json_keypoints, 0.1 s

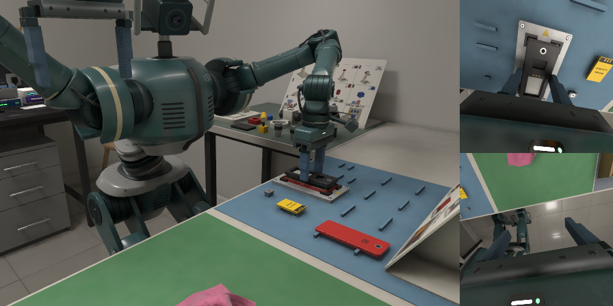R 311 -356 1140, 0 0 -100, 0 -100 0, 110. L 408 140 864, 0 0 -100, -3 -100 0, 55. Base. Camera 796 -591 1195, -63 70 -33, 74 67 0
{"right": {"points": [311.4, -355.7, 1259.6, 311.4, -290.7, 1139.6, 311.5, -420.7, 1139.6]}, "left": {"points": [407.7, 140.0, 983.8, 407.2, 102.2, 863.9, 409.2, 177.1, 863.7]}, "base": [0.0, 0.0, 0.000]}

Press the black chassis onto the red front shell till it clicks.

{"left": {"points": [407.7, 139.9, 979.5, 407.3, 106.8, 859.6, 409.1, 172.2, 859.4]}, "base": [-0.1, 0.0, 0.000]}
